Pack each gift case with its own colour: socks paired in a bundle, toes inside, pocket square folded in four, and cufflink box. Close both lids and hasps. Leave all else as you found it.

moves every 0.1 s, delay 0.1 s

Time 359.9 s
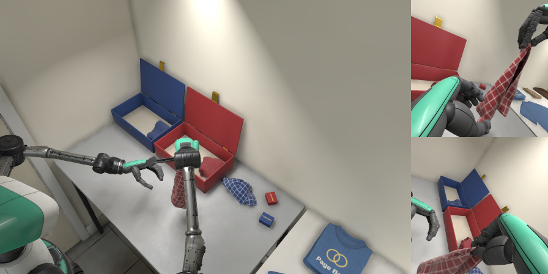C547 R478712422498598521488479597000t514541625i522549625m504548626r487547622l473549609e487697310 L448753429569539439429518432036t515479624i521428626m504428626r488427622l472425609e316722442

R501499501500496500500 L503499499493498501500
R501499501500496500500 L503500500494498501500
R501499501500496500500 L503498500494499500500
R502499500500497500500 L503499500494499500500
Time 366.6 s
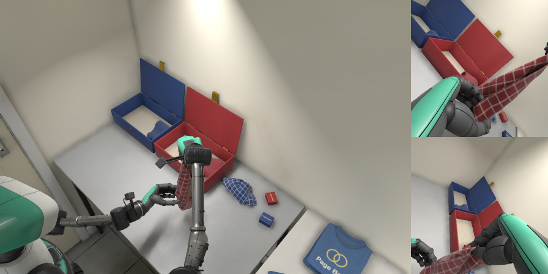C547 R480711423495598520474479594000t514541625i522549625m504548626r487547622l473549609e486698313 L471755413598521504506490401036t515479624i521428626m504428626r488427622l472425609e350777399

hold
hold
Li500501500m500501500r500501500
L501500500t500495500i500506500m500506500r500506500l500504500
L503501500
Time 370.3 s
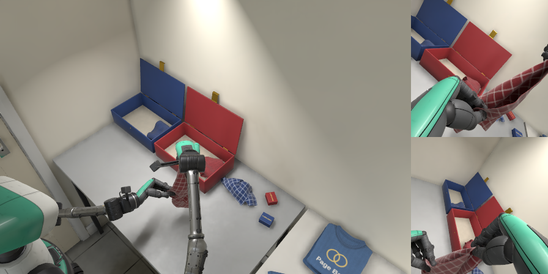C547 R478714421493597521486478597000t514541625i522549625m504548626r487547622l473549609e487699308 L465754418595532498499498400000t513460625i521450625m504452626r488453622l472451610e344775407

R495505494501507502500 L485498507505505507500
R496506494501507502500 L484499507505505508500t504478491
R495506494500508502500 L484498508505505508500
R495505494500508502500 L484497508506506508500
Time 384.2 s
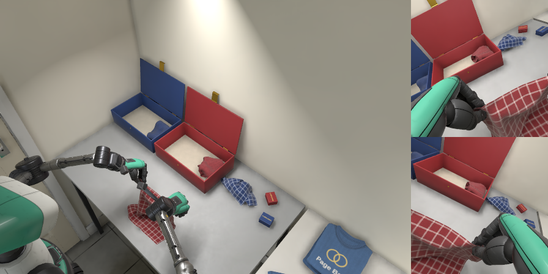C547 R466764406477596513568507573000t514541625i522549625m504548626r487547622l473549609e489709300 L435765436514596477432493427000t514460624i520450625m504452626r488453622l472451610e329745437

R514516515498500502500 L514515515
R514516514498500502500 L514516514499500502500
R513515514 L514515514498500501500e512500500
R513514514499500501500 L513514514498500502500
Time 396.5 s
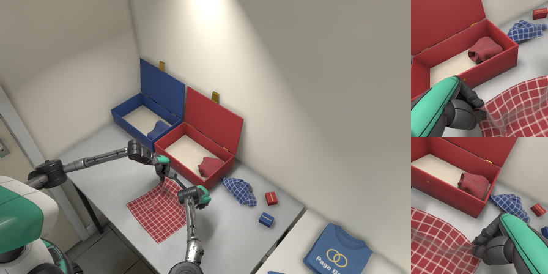C547 R483783425471595507567516572000t514541625i522549625m504548626r487547622l473549609e485717321 L452784455509595472433485428000t514460624i521450625m504452626r488453622l472451610e349747434

R491492492504501496500 L491492495505501497500
R490491491504500496500 L491492494505501496500
R488491491505500495500e504494487 L490491493505501495500
R487492490505501495500e503494489 L489492492505501495500
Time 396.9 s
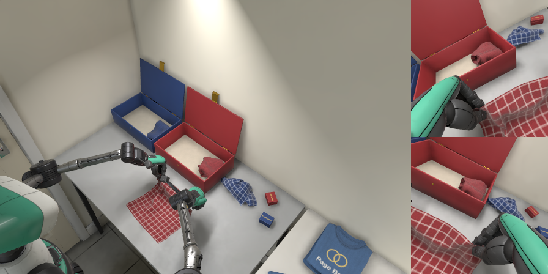C547 R480780422477596512569508572000t514541625i522549625m504548626r487547622l473549609e487715316 L449781454514597478431493428000t514460624i520450625m504452626r488453622l472451610e343747435

R486493489505501495500 L488492491505501495500
R487494488505501495500 L487492491505501495500
R486496487505500494500 L486493490506501495500
R485497487505500494500 L486494490506500495500
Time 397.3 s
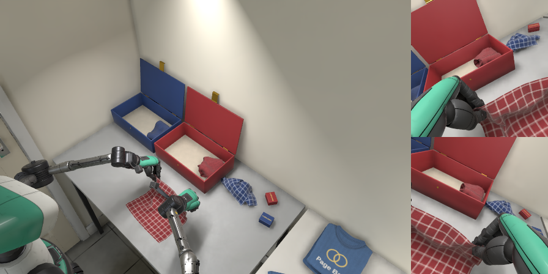C547 R475777418484597520570497571000t514541625i522549625m504548626r487547622l473549609e488714311 L444778451520597485430504428000t514460624i520451625m504452626r488453622l472451610e334748435

R485497487506501494500 L485496489507500495500
R485498487506501493500 L485497489507501494500
R484499487506501493500 L484499488507501494500e473498497
R483500487506501493500 L484501488506501494500
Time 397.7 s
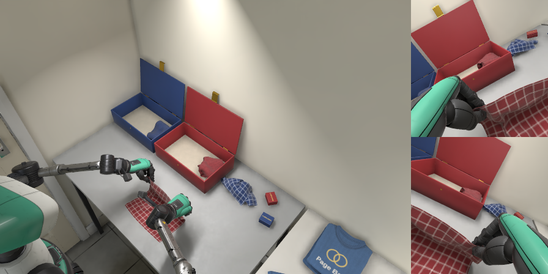C547 R469776413494596528570484570000t514541625i522549625m504548626r487547622l473549609e488716306 L438776447528596494430516430000t514460624i520451625m504452626r488453622l472451610e325749434

R484501487506501494500 L484503488506501494500
R485503487506501494500e500506496 L484504488507501494500
R485504487506501493500 L484505489507501494500
R484506487506501493500 L485507489507501493500
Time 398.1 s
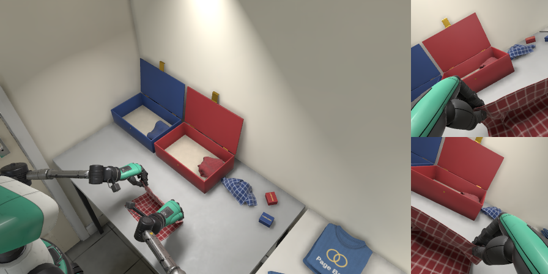C547 R463777408503593536569472567000t514541625i522549625m504547626r487547622l473549609e488719303 L432777442536593503432529433000t513460624i520451625m504452626r488453622l472451610e314749432

R485507488506501493500 L486508490506501493500
R486508489506501493500 L486509490506501494500
R487510489506501493500 L487509491507500494500
R487511490506501493500 L488511491507500494500
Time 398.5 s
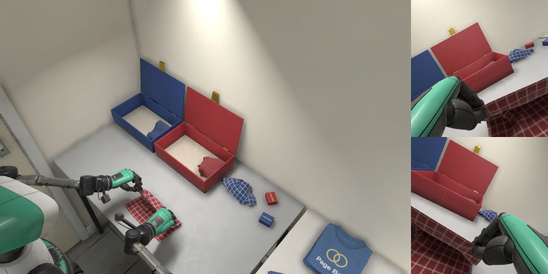C547 R458779404513589543566460563000t514541625i522549625m504547626r487547622l473549609e488723303 L427780438544589511434540437000t513460624i520451625m504452626r488453622l472451610e305748428

R488511490506501493500e497512506 L489512491506501494500
R489510490506501494500 L490512491506501494500
R490511490505501494500 L491511492506500494500
R491512490505501494500 L492511492506500494500
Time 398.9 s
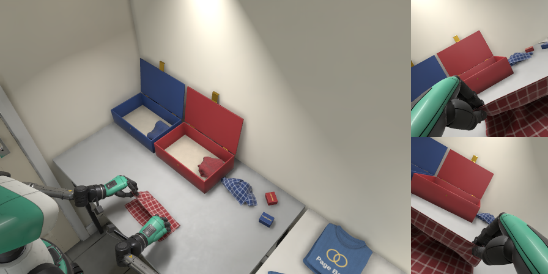C547 R453783400521584550563449559000t514541625i522549625m504547626r487547622l473549609e487729305 L422785435552584518437551442000t513460624i520451625m504452626r488453622l472451610e298750423

R493512492505501494500 L493512493505500494500
R494512493505501494500 L494513493505501494500
R494512493504501495500 L495512494505501495500e494507489
R494512494504501495500 L495511495505500495500e495507489
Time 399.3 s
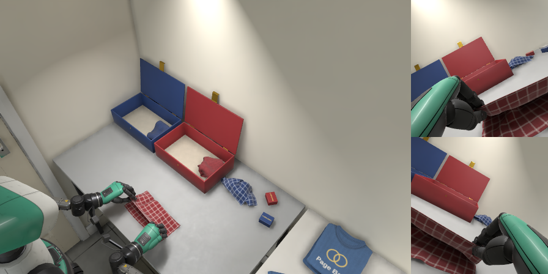C547 R451788397529578555559440554000t514541625i522549625m504547626r487547622l473549609e485735307 L420789432558578523441560446000t513460624i520451625m504452626r488453622l472451610e294753417

R495511495504501495500 L496511496505500496500
R496510496504501495500 L497510497504500496500
R497510496503501496500 L498510497504500496500
R497509497503500497500 L498509498503500496500
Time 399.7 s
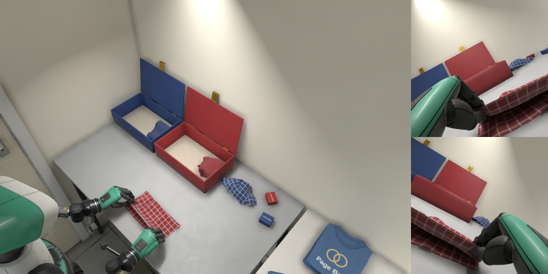C547 R449792395535573559556433550000t514541625i522549625m504547626r487547622l473549609e482740309 L418794431563573528445567450000t513460624i520451625m504452626r488453622l472451610e292755413

R498508498503500497500 L498508498503500497500
R498506498502500497500 L498506499502500498500
R499504499 L499504499
L500501500501500499500
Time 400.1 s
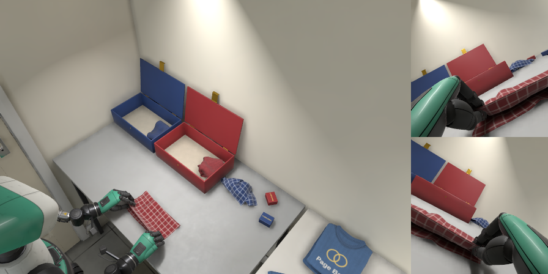C547 R448795394538570561553430548000t514541625i522549625m504547626r487547622l473549609e481743310 L418797430565569530447570453000t513460624i520451625m504452626r488453622l472451610e291758410

hold
hold
hold
L498499499
R499499499 L497499497
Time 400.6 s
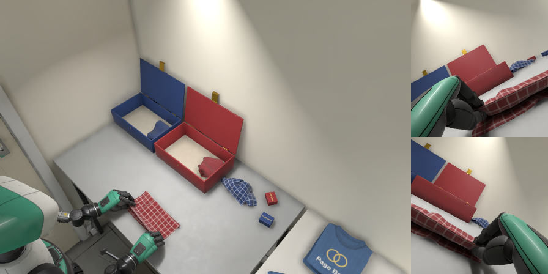C547 R448795394538570561553430548000t514541625i522549625m504547626r487547622l473549609e481743310 L418797430566569531448571453000t513460624i520451625m504452626r488453622l472451610e291758409

R499500498 L496499496
R499500498 L496499497
R499500499
hold
